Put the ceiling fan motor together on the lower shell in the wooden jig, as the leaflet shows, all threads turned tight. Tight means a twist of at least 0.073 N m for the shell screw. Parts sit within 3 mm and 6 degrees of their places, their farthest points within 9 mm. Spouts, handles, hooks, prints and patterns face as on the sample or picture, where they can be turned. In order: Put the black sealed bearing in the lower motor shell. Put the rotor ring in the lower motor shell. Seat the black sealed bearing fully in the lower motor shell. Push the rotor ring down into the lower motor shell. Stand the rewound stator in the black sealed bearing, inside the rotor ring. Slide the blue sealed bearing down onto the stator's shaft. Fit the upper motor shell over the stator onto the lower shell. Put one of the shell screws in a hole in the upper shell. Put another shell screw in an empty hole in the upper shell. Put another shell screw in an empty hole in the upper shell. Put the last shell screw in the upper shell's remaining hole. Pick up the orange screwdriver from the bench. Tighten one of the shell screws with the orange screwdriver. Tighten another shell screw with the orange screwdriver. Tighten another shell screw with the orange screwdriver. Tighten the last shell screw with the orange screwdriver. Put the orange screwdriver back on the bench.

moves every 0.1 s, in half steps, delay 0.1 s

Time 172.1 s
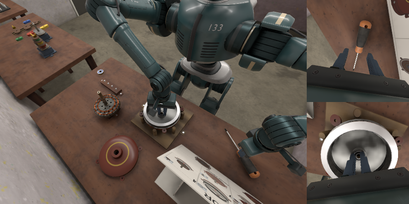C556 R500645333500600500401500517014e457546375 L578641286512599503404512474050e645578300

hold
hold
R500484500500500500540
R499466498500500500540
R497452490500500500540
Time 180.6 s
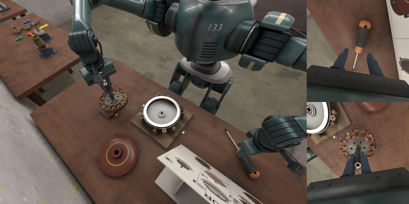C556 R452611343501600500419501442015e434545415 L578641285512599503404513474050e645578300

R609464476e533462452
R609470476e537464447
R612474476e541466443
R613482478e546470439
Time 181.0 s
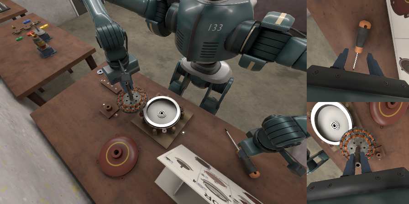C556 R475607338500600501419501442015e442538404 L578641285512599503404513474050e645578300

R615486476498500501500e552474437
R604496479e552480440
R589512482e547490444
R562526488e532500454
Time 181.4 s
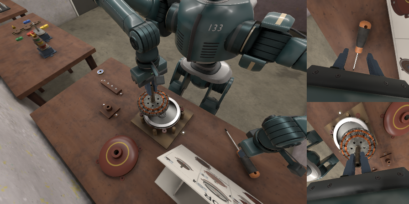C556 R498609334500600500419500442015e452535391 L578641285512599503404513474050e645578300

R526534494e514510470
R504524499e503508487
R496508501e500504497
Re501498502
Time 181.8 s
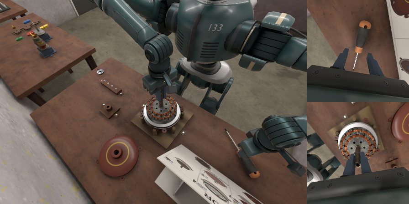C556 R500615333500600500419500442015e453537386 L578641285512599503404513474050e645578300

hold
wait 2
R498498501499500498500
R500506503
R500506503
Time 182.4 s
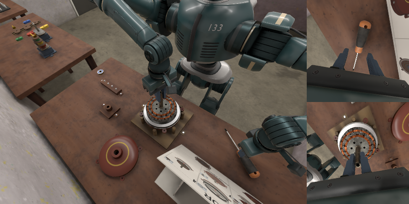C556 R500616333501600500419500442015e453537387 L578641285512599503404512474050e645578300

R500500503
hold
hold
hold
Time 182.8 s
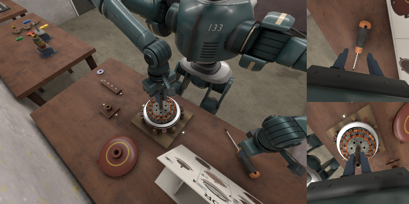C556 R499618333501600500419501442015e453538386 L578641285512599503404513474050e645578300

R503492500
R504496499
R504498502
R501496502
R501496502
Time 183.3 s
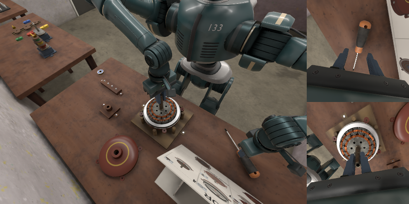C556 R500620333501600500419500442015e453538386 L578641285512599503404513474050e645578300

R500498500
R501504502
R500510500
R501516502
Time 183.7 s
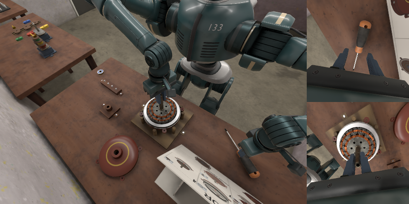C556 R500621333501600500419500442015e453539385 L578641286512599503404512474050e645578300

R500516500
R501520502
R500522500
R501522502
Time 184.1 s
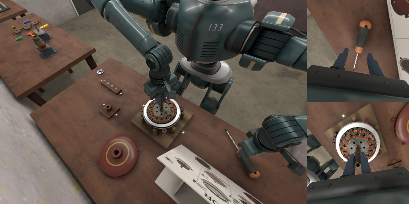C556 R500623333500600500419500442015e453540384 L578641286512599503404512474050e645578300

R501522502e501508492
R501522502e502508490
R500526503e501510492
Re501512492
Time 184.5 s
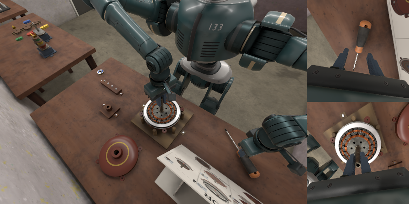C556 R500624333500600500419500442015e453540383 L578641286512599503404512474050e645577300

hold
R500518503
R501510502
R501506502
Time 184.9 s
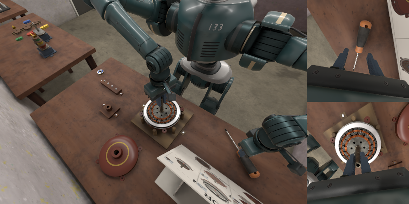C556 R500624333500600500419500442015e453540384 L578641286512599503404512474050e645578300

R501504502
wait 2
R501494502
R501488502
R501486502
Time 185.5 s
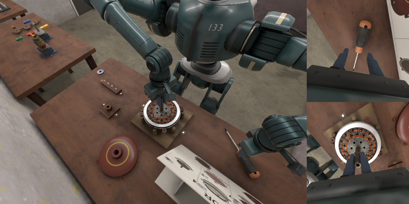C556 R500624333500600500419500442015e453540384 L578641285512599503404513474050e645578300

hold
hold
R501496502500500500540
R501496502500500500540
R500498503500500500540
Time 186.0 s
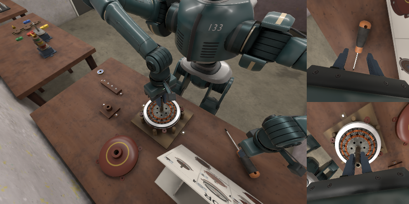C556 R500623333500600499419500442030e453540384 L578641286512599503404512474050e645577300

R498502501502500499535
hold
R500502500
hold
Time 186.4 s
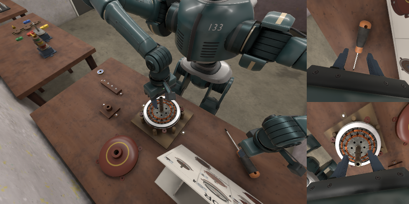C556 R500624333501600500419500442060e453540384 L578641286512599503404512474050e645578300

hold
R500490500
R500470500
R495442504e500474526
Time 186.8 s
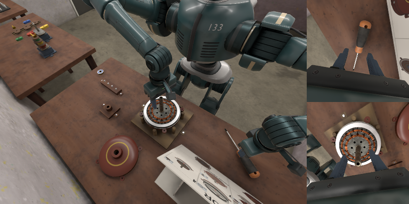C556 R500620333501600500419501442060e453539385 L578641286512599503404512474050e645578300

R488418510499498498500e496466542
R470430527496492495500
R444478551497486493500
R422516569495482491500
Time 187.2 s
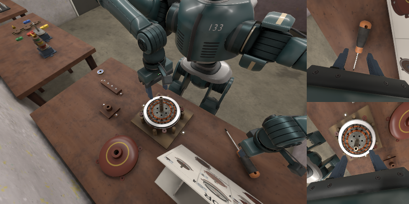C556 R494609339504600498422501438060e447536397 L578641286512599503404512474050e645578300

R417530575494482489500
R417530575494482489500
R420532573495482491500e450552616
R417532572495480491500e461558620
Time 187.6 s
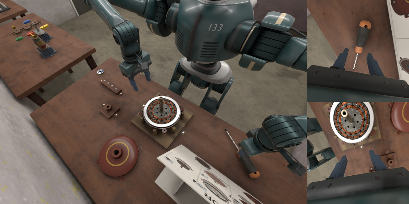C556 R475616356513599493432504426060e433547421 L578641286512599503404512474050e645578300

R417530572495480491500e473562622
R418530574495482491500e486568619
R418530574495482491500e498568615
R417530575495480491500e509568609
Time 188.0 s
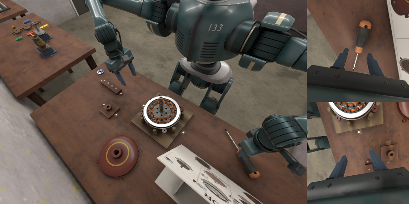C556 R460622369520598491442505419060e429561446 L578641286512599503404512474050e645578300

R417532575495480491500e518560599
R417532575494480489500
R420530573494482489500
R418530574495482491500
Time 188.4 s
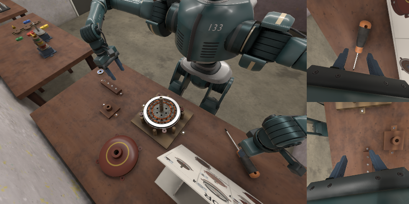C556 R443628385529595490454505411060e434573465 L578641286512599503404512474050e645578300

R417530572495480491500
R416530574495480491500
R417530575495480491500
R418528574494482492500
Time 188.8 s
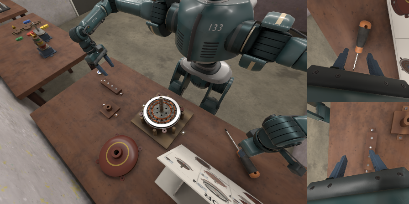C556 R424635402538592491469503405060e438579472 L578641286512599503404512474050e645578300

R417528575494480492500
R419528571494480492500
R421530567495482491500
R436534555497486493500
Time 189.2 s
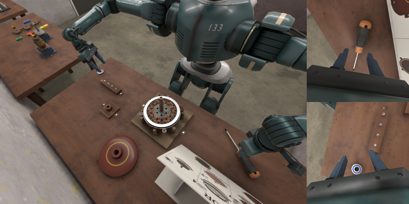C556 R409641415545589491479501402060e438579471 L578641286512599503404512474050e645578300

R460540533499490498500
R483536514
R494518502
R499504498500500500500
